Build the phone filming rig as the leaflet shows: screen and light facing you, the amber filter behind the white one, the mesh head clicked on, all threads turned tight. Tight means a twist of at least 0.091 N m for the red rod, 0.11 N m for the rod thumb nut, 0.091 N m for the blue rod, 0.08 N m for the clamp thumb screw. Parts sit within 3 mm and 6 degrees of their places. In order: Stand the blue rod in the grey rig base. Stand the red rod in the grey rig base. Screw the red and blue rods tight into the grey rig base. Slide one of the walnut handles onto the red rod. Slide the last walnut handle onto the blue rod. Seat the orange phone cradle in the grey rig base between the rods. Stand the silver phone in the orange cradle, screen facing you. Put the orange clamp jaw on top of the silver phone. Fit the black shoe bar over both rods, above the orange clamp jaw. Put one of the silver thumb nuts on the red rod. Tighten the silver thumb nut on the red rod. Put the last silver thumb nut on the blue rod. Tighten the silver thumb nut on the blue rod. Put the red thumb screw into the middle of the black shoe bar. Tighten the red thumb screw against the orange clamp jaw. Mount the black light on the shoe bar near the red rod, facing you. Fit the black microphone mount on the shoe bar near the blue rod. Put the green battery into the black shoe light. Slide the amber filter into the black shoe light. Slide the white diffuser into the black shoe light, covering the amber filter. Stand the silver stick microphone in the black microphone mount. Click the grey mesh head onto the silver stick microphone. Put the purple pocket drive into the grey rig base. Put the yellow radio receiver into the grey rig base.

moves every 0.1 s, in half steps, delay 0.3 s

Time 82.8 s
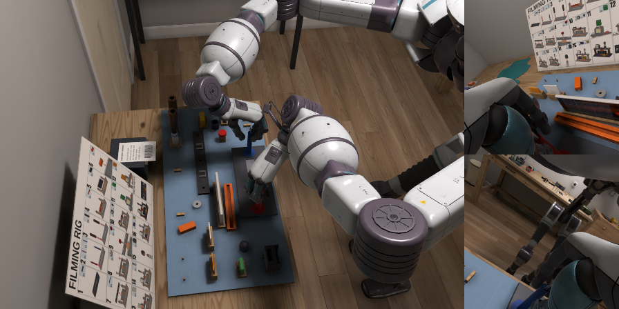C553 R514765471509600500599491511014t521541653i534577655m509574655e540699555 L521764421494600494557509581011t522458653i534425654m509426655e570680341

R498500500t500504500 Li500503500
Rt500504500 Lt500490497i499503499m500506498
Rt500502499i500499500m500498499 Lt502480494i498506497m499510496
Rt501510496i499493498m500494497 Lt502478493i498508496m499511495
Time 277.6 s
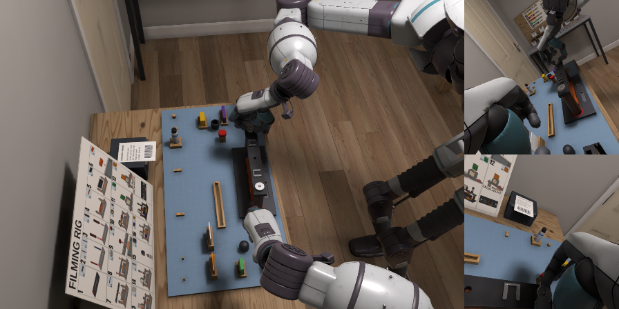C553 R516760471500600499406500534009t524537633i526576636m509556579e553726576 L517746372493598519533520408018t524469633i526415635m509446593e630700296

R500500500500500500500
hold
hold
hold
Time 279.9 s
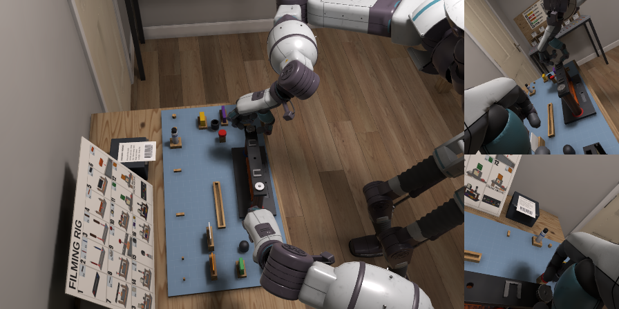C553 R516760471500600501403500523021t524529633i525587635m509554592e554722578 L517746372493598519533521408018t524469633i526415635m509446593e631700296

R498498498496408499500
R498498498494414499500e538482544
R498500500496418499500
R498498502496422499500
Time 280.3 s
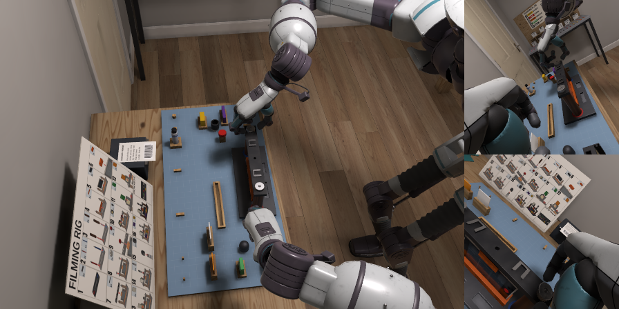C553 R517761471500600503409502459021t524529633i525587635m509554592e564718594 L517746373493598519533520408018t524469633i526415635m509446593e631700296

R498500500496422499500
R498500498498422498500
R498500498498420498500
R500498498498418498500e467500463
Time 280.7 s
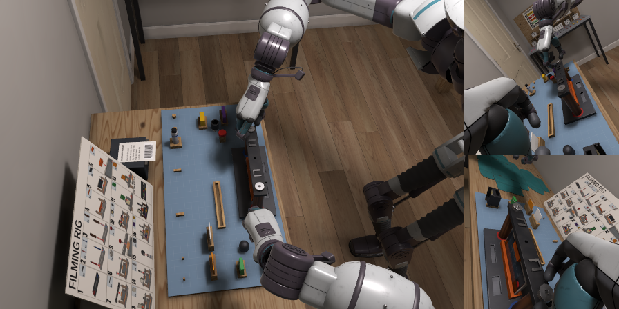C553 R517760471500600501455501411021t524529633i525587635m509554592e569715599 L517746373493598519533520408018t524469633i526415635m509446593e631700296

R500500498500414498500
R499498496502406498500e446502434
R499502496502400498500
R497500496502400498500
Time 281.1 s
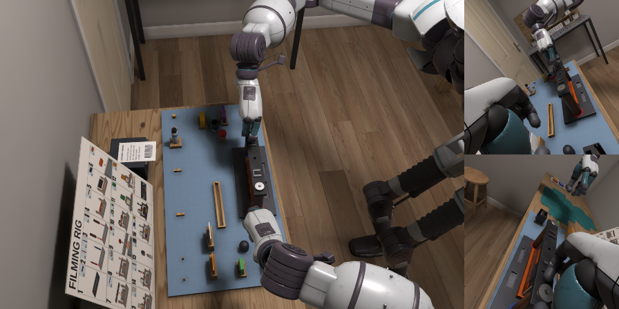C553 R516761471499600500504500400021t524529633i525587635m509554592e565716595 L517746373493598519533520408018t524469633i526415635m509446593e631700296

R500500498502414498500e447500420
R500498498504432497500
R500498498504456499500t500503500i500496500
R502500498502480500500t500504500i500495500
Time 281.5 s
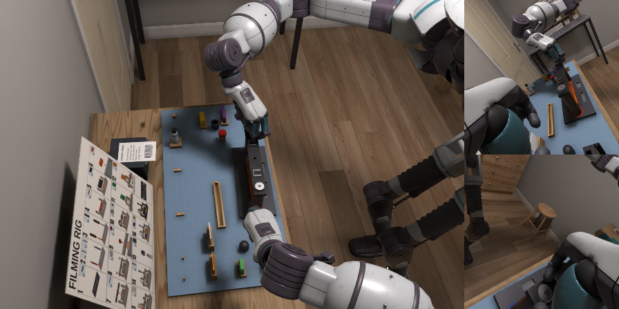C553 R516761471499600499567500426021t524529633i525587635m509554592e554718581 L517746372493598519533520408018t524469633i526415635m509446593e631700296

Ri500495500
Rt500503500i500495500
R500500500502500500500i500495500
R500500500t500502500i501495500
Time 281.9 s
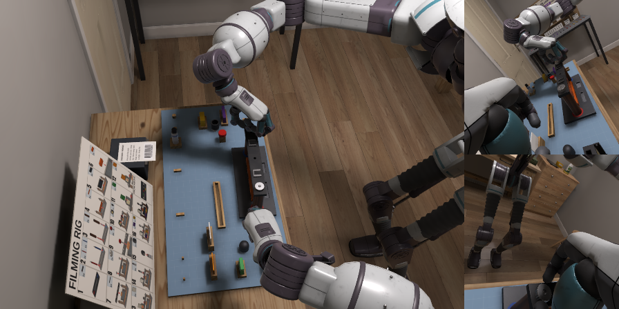C553 R516760470500600499588500453017t524531633i525584635m509554592e549718572 L517746372493598519533520408018t524469633i526415635m509446593e631700296

Rt500503500i501495500
Rt500503500i500500499
Rt500501499i500497499
Rt501505497i501493496m500500497
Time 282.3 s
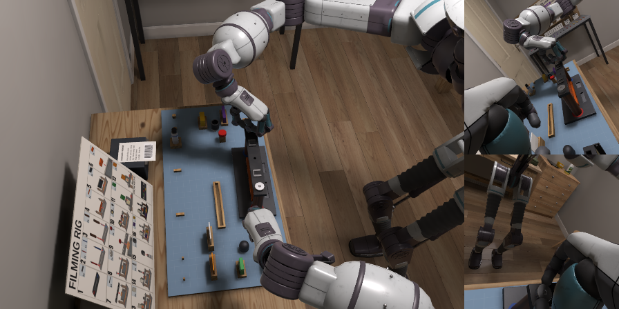C553 R516760470500600500588500453011t524535633i526578636m509554592e548718571 L517746372493598519533520408018t524469633i526415635m509446593e631700296

Rt501509496i502489495m500499496
Rt501510496i502488495m500500496
Rt501511496i502488495m500500496
Rm500500496
Rm500500496
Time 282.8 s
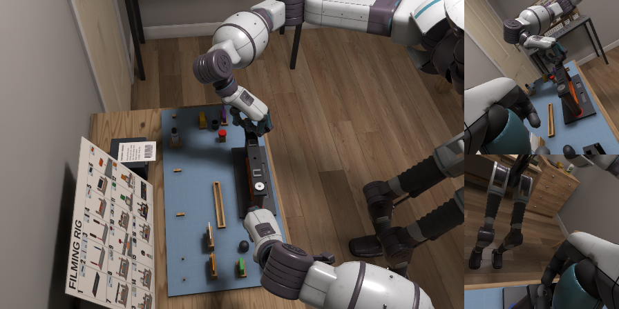C553 R516760470500600500588500453008t524537633i526577635m509553589e548718571 L517746372493598519533520408018t524469633i526415635m509446593e631700296

Rm500500496
hold
R498500500500516500500m500500496
R498502500500544500500e521498537
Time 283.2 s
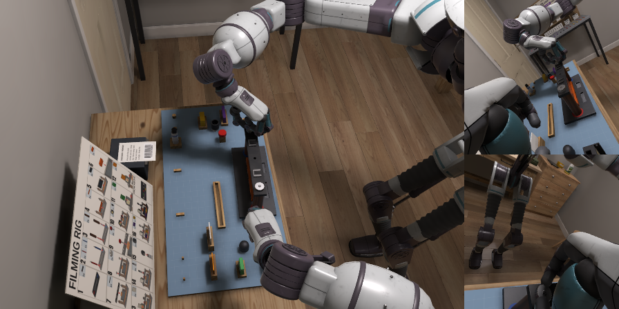C553 R516760470500600500588500453008t524537633i526577635m509554585e548717571 L517746372493598519533520408018t524469633i526415635m509446593e631700296

R498502502500562500500
R498500502498568500500m500502498
R496500503498570500500e542496564
R496500503498570500500
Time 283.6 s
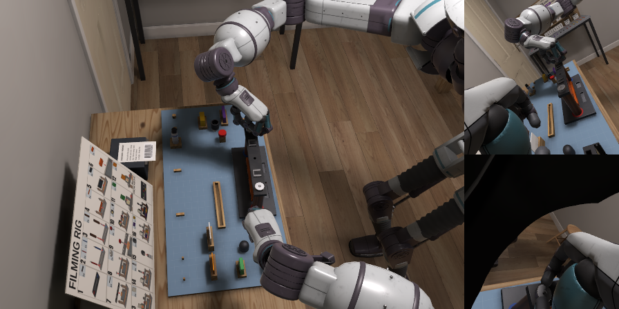C553 R516760470500600501581501441008t524537633i526576635m509554580e550717575 L517746372493598519533521408018t524469633i526415635m509446593e631700296

R498500502498558500500
R498500502496540501500
R496502503496528501500
R496502503498524500500
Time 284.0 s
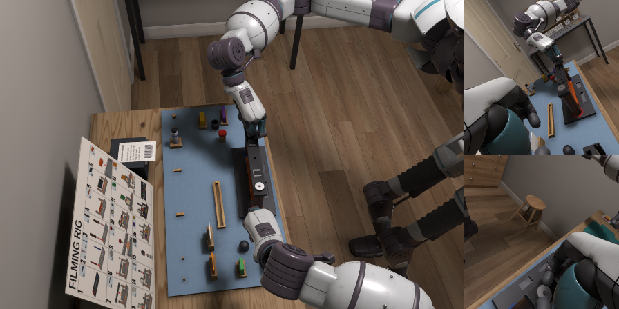C553 R516760470500600501543501410009t523537633i526577635m509556578e558716586 L517746372493598519533521408018t524469633i526415635m509446593e631700296

R500500500500492500500
hold
hold
hold
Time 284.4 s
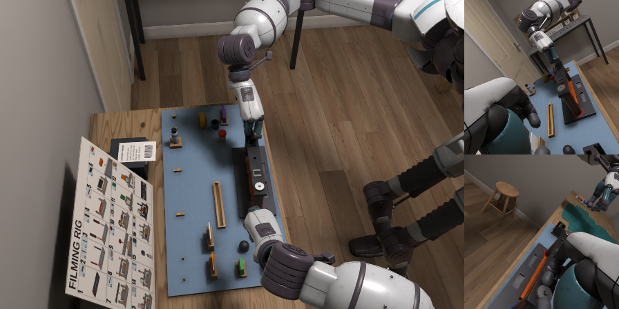C553 R516760471500600500521500402009t522537633i526577636m509556578e561716591 L517746372493598519533521408018t524469633i526415635m509446593e631700296

hold
R498504502500516500500
R498506502500530500500
R498506502498536500500
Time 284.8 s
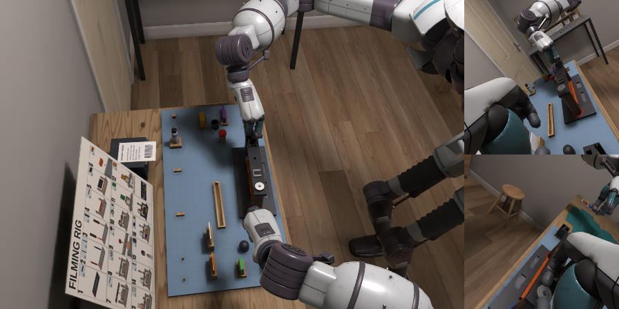C553 R516760470500600500528500404009t523537633i526577636m509556578e561717590 L517746372493598519533520408018t524469633i526415635m509446593e630700296

R498504502498538500500e521488527
R496504503500540500500
R496504503500540500500t505511496i502488494
R497504505500540502500
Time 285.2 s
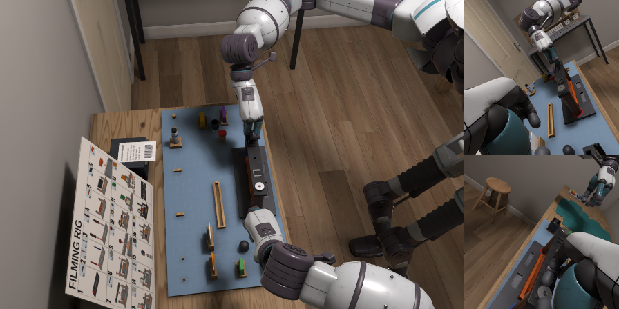C553 R516760470500600500512500401009t521537633i526576636m509556578e563716593 L517746372493598519533521408018t524469633i526415635m509446593e631700296

R497504505498538502500
R497504505498526500500
hold
hold
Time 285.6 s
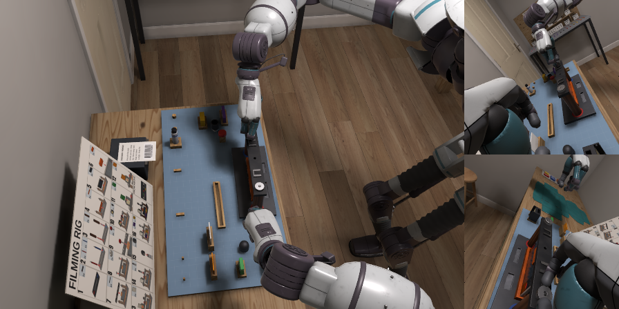C553 R516760470500600501485501401009t521537633i526576636m509556578e567714597 L517746372493598519533521408018t524469633i526415635m509446593e631700296

hold
Rt503505498i501494497
Rt499500500i500499500
R496502503t500499500i500501500
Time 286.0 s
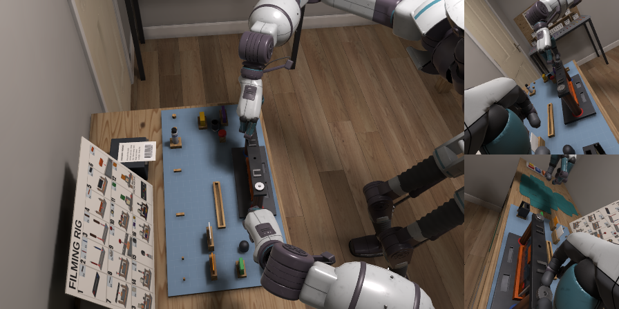C553 R516760470500600500475500403009t521537633i527577636m509556578e568714599 L517746372493598519533521408018t524469633i526415635m509446593e631700296

hold
R498502502t501498500i500501500
Rt500498500i500501500
Rt500495500i499505499m500500501
Rt501494500i498509499m500499506
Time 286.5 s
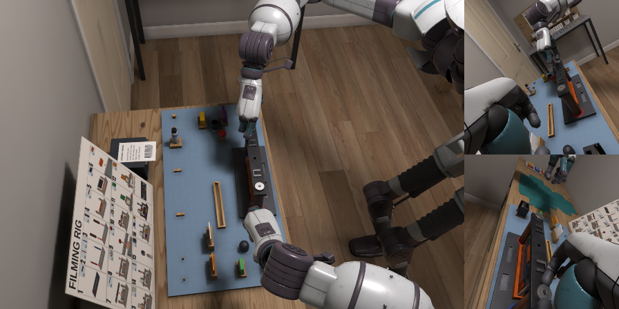C553 R516760471500600500474500404011t521536632i527578636m509556578e568714599 L517746373493598519533520408018t524469633i526415635m509446593e631700296

Rt502497501m500498509
Rt503500501i500503500m500498509
Rt502500501m500500507
R500498500m500501505
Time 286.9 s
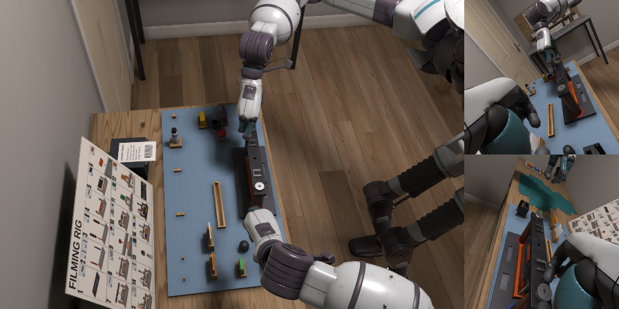C553 R516761471500600500474500404019t521530632i525585635m509555582e568714599 L517746373493598519533520408018t524469633i526415635m509446593e631700296

R500480500
R500456500i500501500m500500502e496476501
R486468511502502500500t500497500i499503500
R466506524502506500500
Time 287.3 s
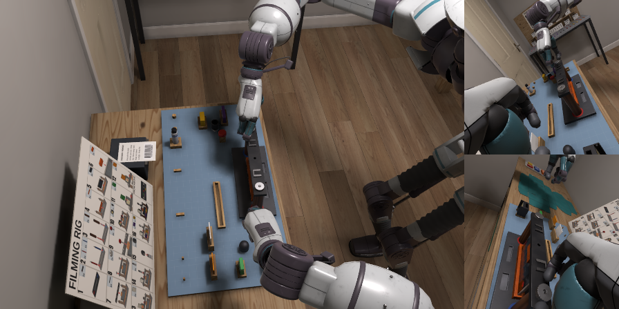C553 R516760471500600500474500404020t524530634i526586635m509554591e568714599 L517746372493598519533520408018t524469633i526415635m509446593e631700296

R447542536500510500500
R438560541500510500500t501499500
R437566544500510500500
R441564543500510502500
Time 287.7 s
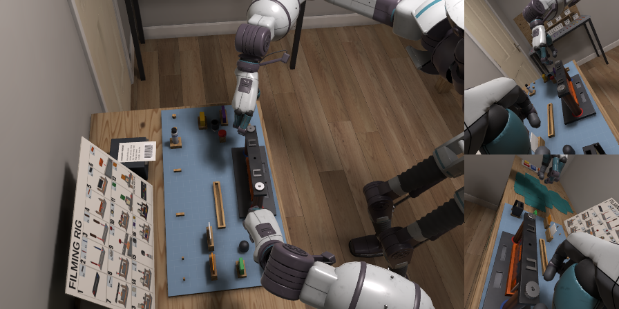C553 R511757474500600500471500404024t524528634i525589635m509554593e568711599 L517746372493598519533520408018t524469633i526415635m509446593e631700296

R450554537500510502500
R460540527500508502500e505506503
R476524516
R489508506
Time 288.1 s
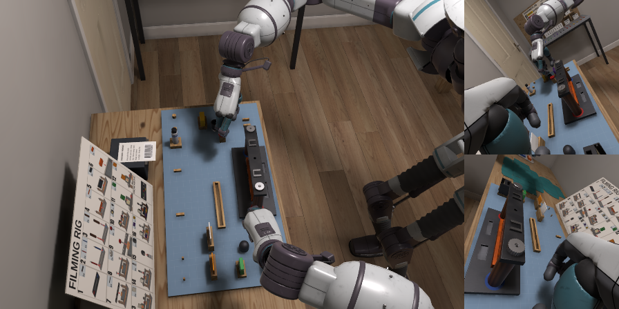C553 R498770483500600500464500407024t524527634i525589635m509554593e570716600 L517746373493598519533520408018t524469633i526415635m509446593e631700296

hold
R500500500
Rt500501500i500499500
R502514500
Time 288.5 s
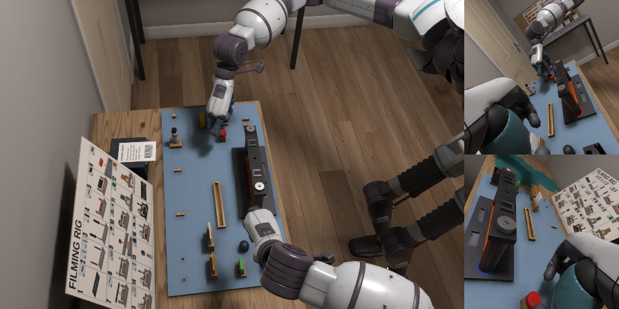C553 R494775486500600500462500408024t524527634i525589635m509554593e570717600 L517746372493598519533520408018t524469633i526415635m509446593e631700296

R502534500
R500546500t500501500i500499500
R500546500t500503499i501497499m500500498
R500532500t499500500i500499500m500500499
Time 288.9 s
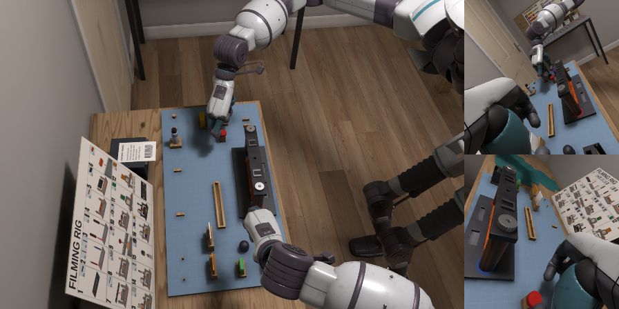C553 R494777486500600500462500408023t524528634i525589635m509554593e571718600 L517746372493598519533520408018t524469633i526415635m509446593e631700296

Rt499500500m500500501
Rt500499500
Ri500499500
Rt500504500i500496500
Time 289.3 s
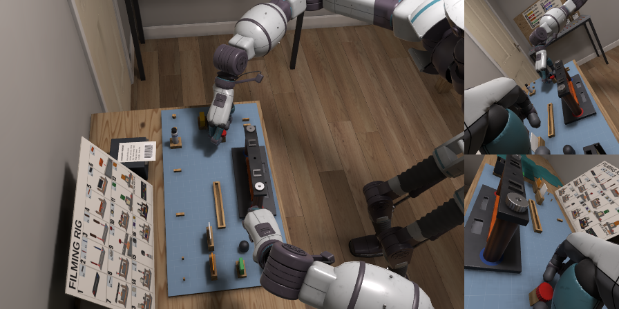C553 R494785486500600500462500408021t524529633i525587635m509554591e571721600 L517746373493598519533520408018t524469633i526415635m509446593e631700296

Rt500505500i501495500
Ri501495500
Rt500503500i501495500
Ri500495500
Rt500502500i500495500
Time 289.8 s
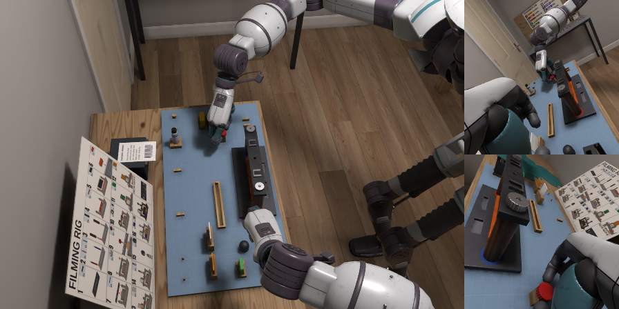C553 R494784486500600500462500408017t524531633i525584635m509554593e571721600 L517746372493598519533520408018t524469633i526415635m509446593e631700296

Rt500503500i499500500
Rt500499500i500499500
Rt500501499i500498499m500500499
Ri501496499m500499496
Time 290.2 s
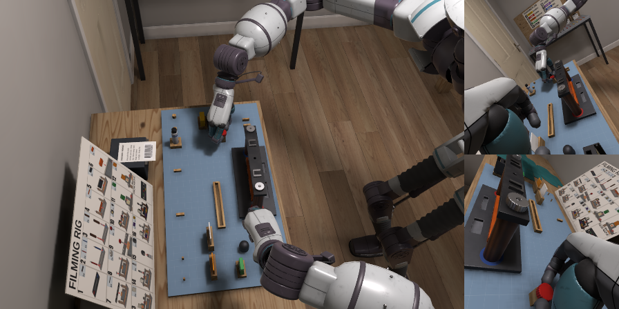C553 R494784486500600500462500408012t524535633i526579635m509554593e571721600 L517746372493598519533520408018t524469633i526415635m509446593e631700296

hold
Rt500503499i501496498m500500496
Rm500500496
Rm500500496
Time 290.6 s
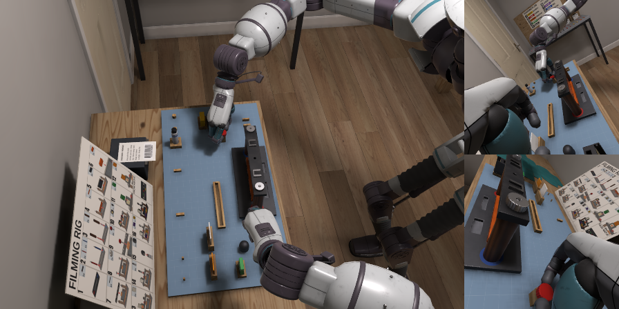C553 R494784486500600500462500408010t524535633i526578635m509554591e571721600 L517746372493598519533520408018t524469633i526415635m509446593e631700296

Ri500496499m500500496
R500490502m500500496
R500476502t501503499i501495498m500500496
R500464500i501495498m500501497
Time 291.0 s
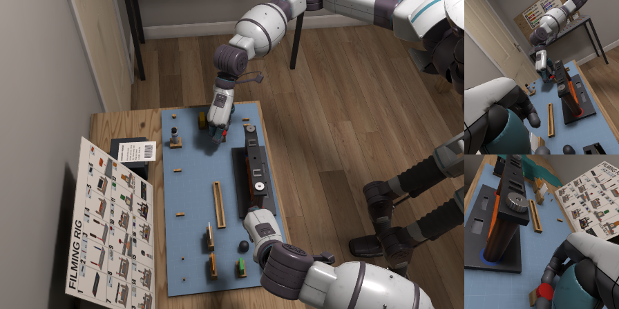C553 R494785486500600500462500408010t524536633i527578635m509554586e571721600 L517746372493598519533520408018t524469633i526415635m509446593e631700296

R502458500t500502499i500496498m500501498
R509450484t500501500i500498500m500501500e491476497
R523442459m500500502
R534436439i500498499m500500503
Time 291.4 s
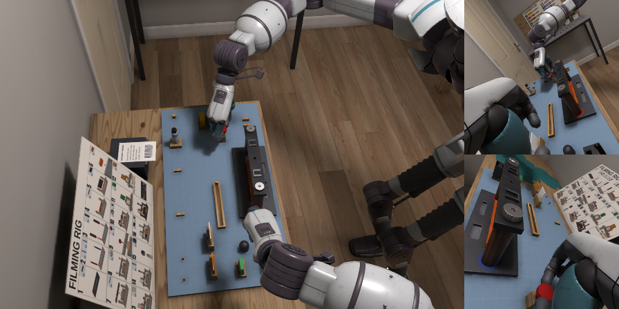C553 R494779486500600500462500408010t525536633i526577635m509554581e571720600 L517746373493598519533520408018t524469633i526415635m509446593e631700296

R539430432m500500503
R540428430
R542432428t500502499i500497499e466474467
R545438423t500503499m500500499e463472462
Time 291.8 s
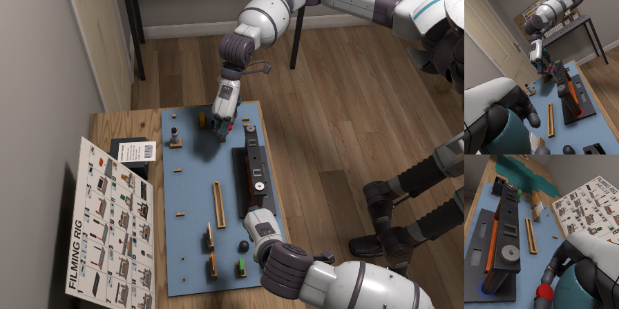C553 R499767477500600500461500408010t524535633i526578636m509555583e568716598 L517746373493598519533520408018t524469633i526415635m509446593e631700296

R547444421i501496499m500500498e459474454
R549460418t500504498i501496498m500501497
R548480416m500501497
R539506432i501495498m500501497
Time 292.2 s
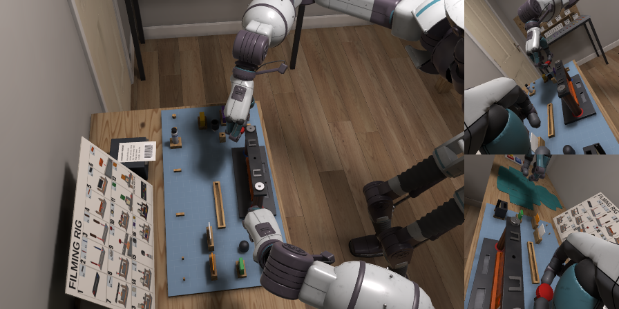C553 R509753462500600501461500408010t524535633i526577635m509555584e561711592 L517746373493598519533520408018t524469633i526415635m509446593e630700296

R525526457
R513526479
R505512493t500502500i500497499
Rm500499502
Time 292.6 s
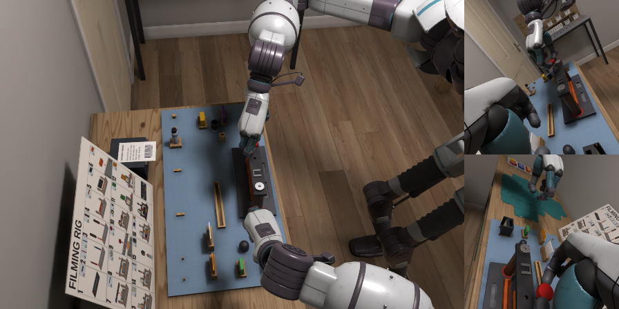C553 R517750446500600501461501408010t524536633i527577635m509556580e553709581 L517746372493598519533520408018t524469633i526415635m509446593e631700296

Rm500499504
Rm500499504
R498504500m500500503
R498508502
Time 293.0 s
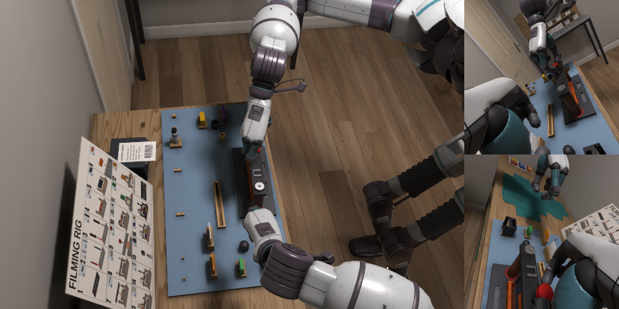C553 R518753444500600501461500408010t524536633i526577635m509555581e552711579 L517746373493598519533520408018t524469633i526415635m509446593e630700296

R498510502
R500510500
R500512500
R500512500
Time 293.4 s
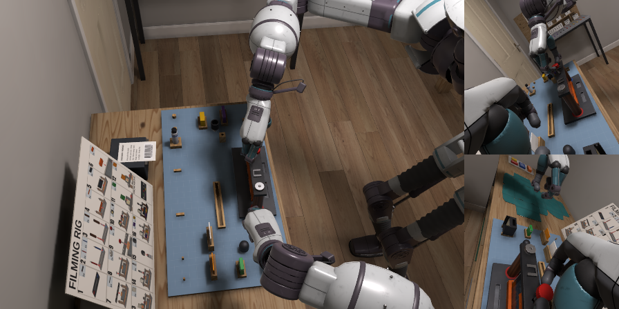C553 R518754445500600500462500408010t524535634i526577635m509555584e552712579 L517746372493598519533520408018t524469633i526415635m509446593e631700296

R500510500e500496500
R500510500
R500510500
R500512500
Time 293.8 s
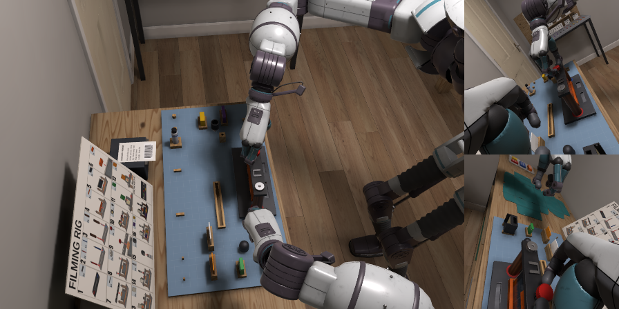C553 R518756445500600500462500408010t524535634i526577635m509555584e553713580 L517746372493598519533520408018t524469633i526415635m509446593e631700296

R500512500
R500512500
R500512500
R500512500
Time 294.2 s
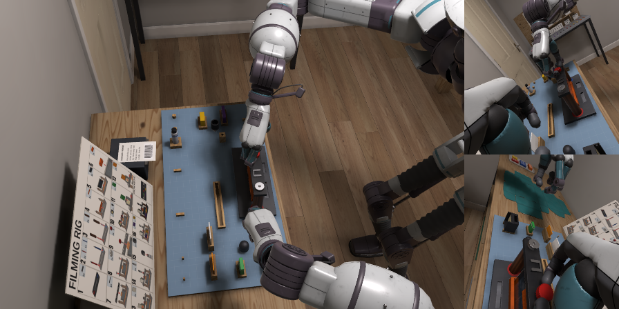C553 R518758445500600500462500408010t524535634i526577635m509555584e553713580 L517746372493598519533520408018t524469633i526415635m509446593e631700296

hold
R500504502
R500500500t501503499
hold
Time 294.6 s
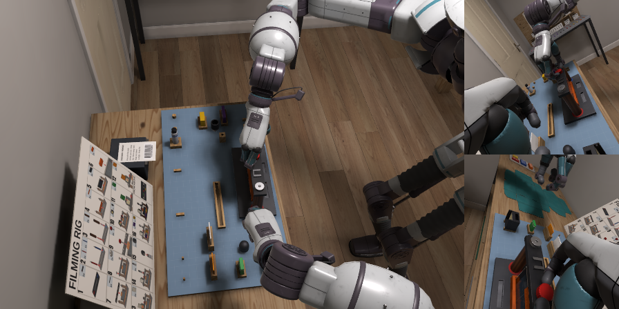C553 R518761444500600500462500408010t524535633i526577635m509555584e553715580 L517746372493598519533520408018t524469633i526415635m509446593e631700296

Rm500500499
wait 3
R500502502500532500500t500502499
R501502504500564500500m500500501
R501502504500580502500
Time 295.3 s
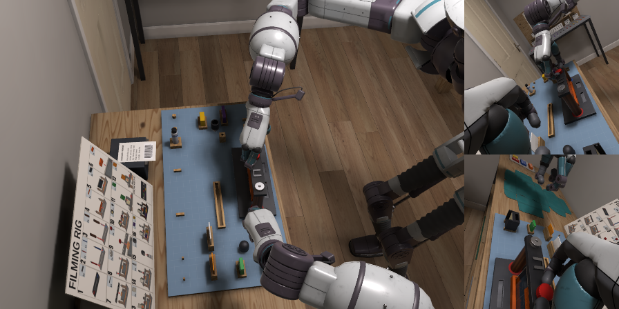C553 R518760444500600500462500408010t524536633i526577635m509555583e553715580 L517746372493598519533520408018t524469633i526415635m509446593e631700296

R500502502500582502500
R500502502500580502500t501502500i501496499e475510452
R500502502502574502500m500500499
R500500502502548502500t500501500i500499500m500500499
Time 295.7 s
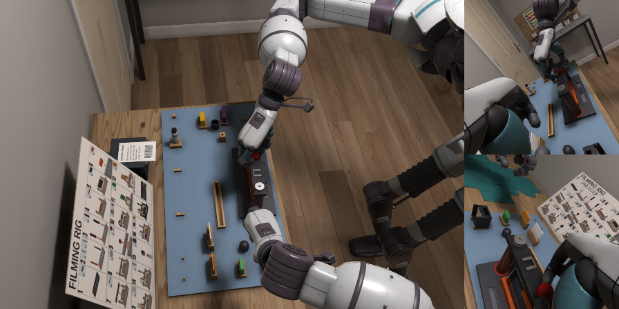C553 R518761445500600500426500433010t524536633i526578635m509555584e552716578 L517746372493598519533520408018t524469633i526415635m509446593e631700296

Rt499500500i499501500m500500501
Rt500499500m500500501
Ri500501500
Rt500498500i500501500
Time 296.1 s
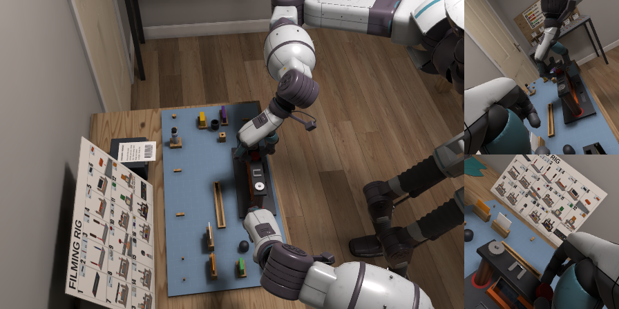C553 R518760445500600500405500470011t525536633i526578636m509555584e548718569 L517746372493598519533520408018t524469633i526415635m509446593e631700296

Rt500496500i500503500
Rt500495500i499508499m500500502
Rt500497500i499506499m500499505
Rm500499506
R500498500t500501500m500500505
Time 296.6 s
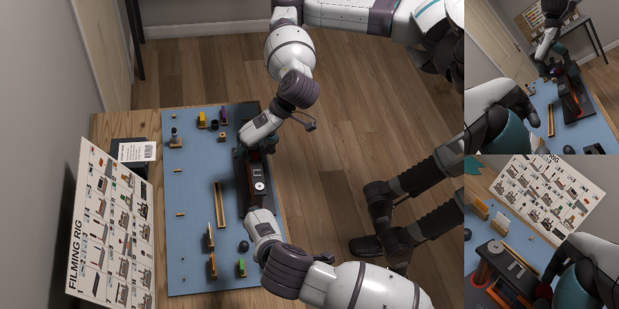C553 R518761445500600501405500470014t525533633i526580636m509555585e547718569 L517746373493598519533520408018t524469633i526415635m509446593e631700296

R500486500m500500503
R500474500m500500502e496480499
R502472500
R502478500500500498500
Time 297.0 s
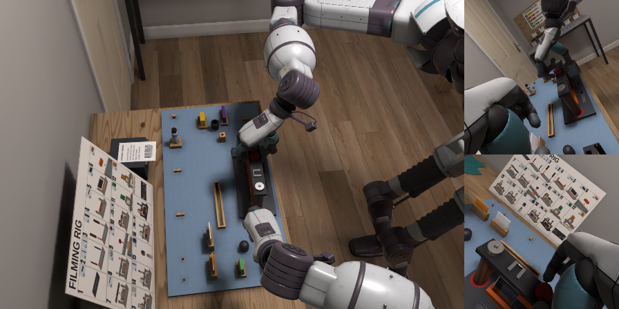C553 R518761445500600501405500470020t524530633i525586635m509554591e547718569 L517746373493598519533520408018t524469633i526415635m509446593e631700296

R514490508504500487500
R523498514506500479500
R518506511505500483500
R507510503
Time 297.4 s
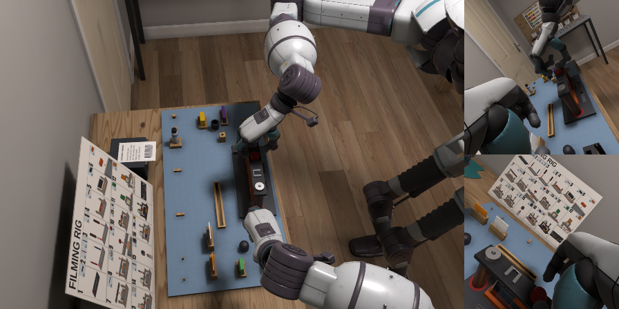C553 R519756445500600501405500470019t524531633i525586635m509554592e547715569 L517746372493598519533520408018t524469633i526415635m509446593e631700296

R502510500
hold
Ri500500501
hold
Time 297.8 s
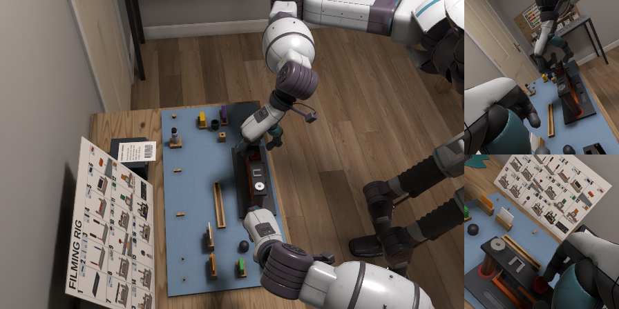C553 R522756448511599504405511470019t524531633i525586635m509554592e547715569 L517746373493598519533520408018t524469633i526415635m509446593e631700296

R500504502
R502506512500492498500
R504506522500486498500
R510506525502482498500
R519506517502482500500
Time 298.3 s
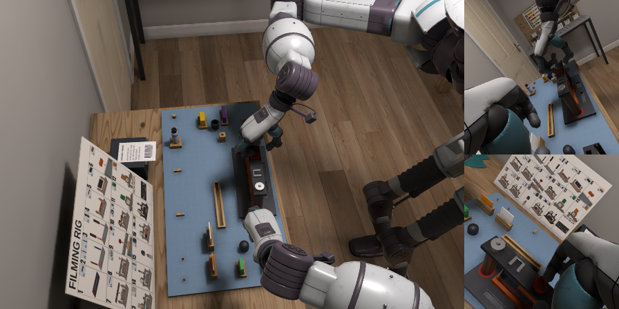C553 R522756448510599504405511470018t524531633i525586635m509554592e547715569 L517746372493598519533520408018t524469633i526415635m509446593e631700296

R521506504500482500500i500500501
R521506490500482498500i500499502
R511506480502482498500
R498508476502482498500
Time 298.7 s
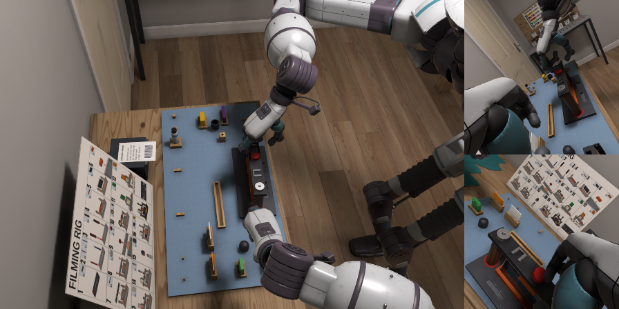C553 R525756452510599505410511458019t524531633i525586635m509554592e550715574 L517746373493598519533520408018t524469633i526415635m509446593e631700296

R484510480502482498500
R474510490500482498500i499502501
R470508503500482498500i499504502
R473508517500482500500i499506502
